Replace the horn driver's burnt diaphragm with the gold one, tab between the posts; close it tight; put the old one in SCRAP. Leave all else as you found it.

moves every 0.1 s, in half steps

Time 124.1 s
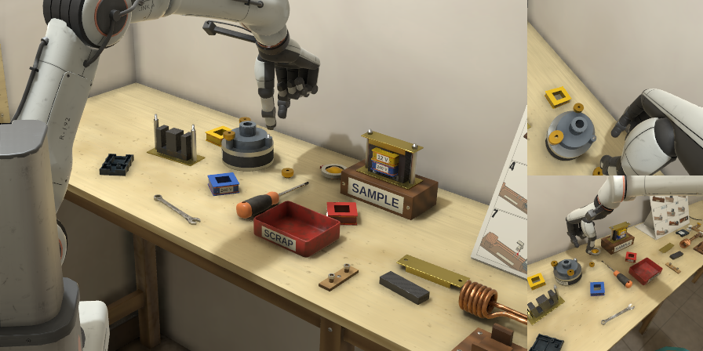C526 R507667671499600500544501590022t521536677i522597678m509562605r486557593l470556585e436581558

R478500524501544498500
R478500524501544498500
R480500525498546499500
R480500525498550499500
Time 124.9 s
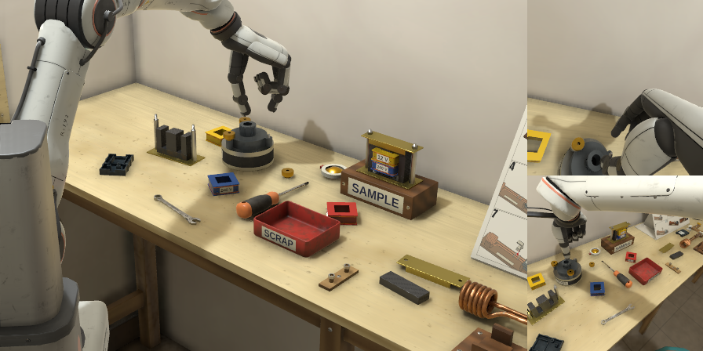C526 R497667684499600501595500532022t521536677i522597678m509562605r486557593l470556585e429587573

R473502531498560499500
R476502530496558501500
R477502526496552501500
R481504519497540501500
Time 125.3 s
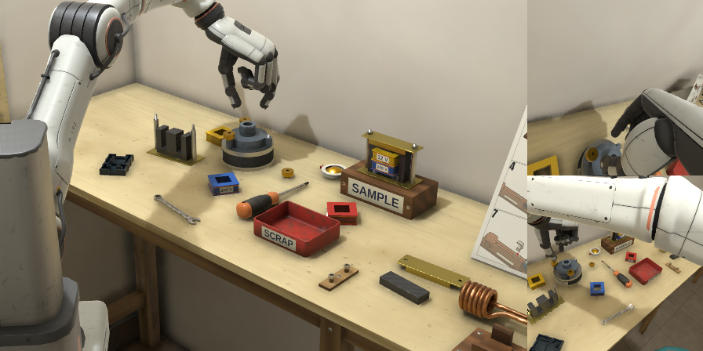C526 R493667691500600501599500488022t521536677i522597678m509562605r486557593l470556585e429602590

R484504516497530501500
R488504513497528501500
R489516507497526501500
R493526502497522501500
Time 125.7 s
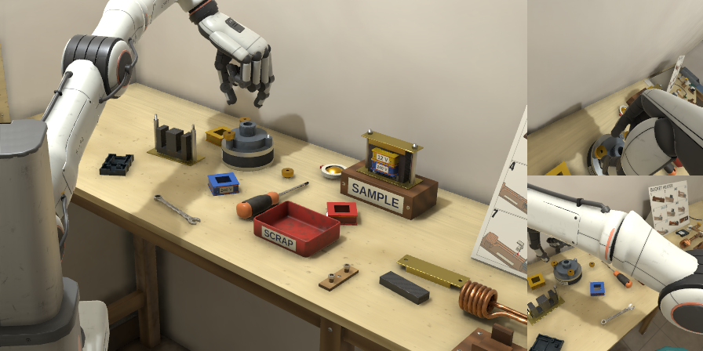C526 R490668694501600501594499466022t521536677i522597678m509562605r486557593l470556585e430619601

R497522497497512501500
hold
R500502494499500502500
R499502496
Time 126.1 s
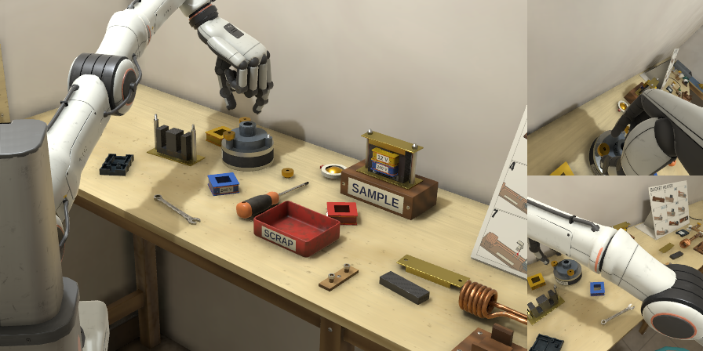C526 R490670694500600500592500461022t521536677i522597678m509562605r486557593l470556585e431626604

hold
hold
hold
R501508496t500502500i499498500
R503516497500502500500
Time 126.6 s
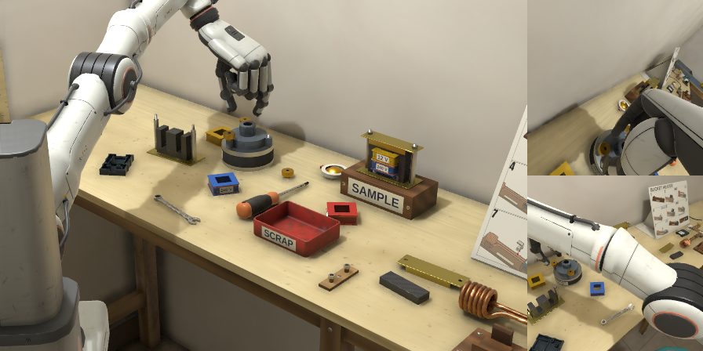C526 R490672694500600500592500461020t521537677i521596678m509562605r486557593l470556585e431626604

R501520496i500498500
R499522497
R499518497
R499516497
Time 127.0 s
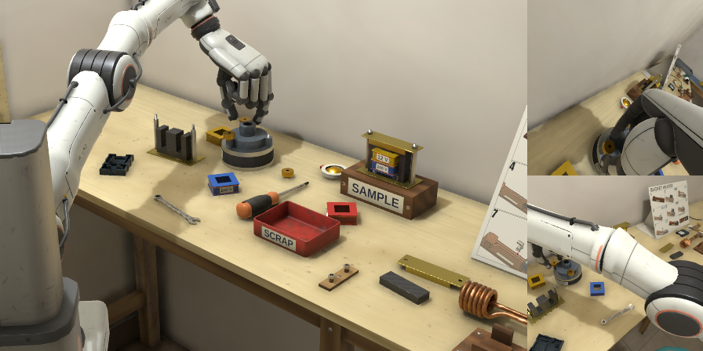C526 R490677694500600500592500460019t521538677i522595679m509562605r486557593l470556585e431624603

R499508497
hold
R499498497
hold
Rt500503500i500496500
Rt500505500i500493500
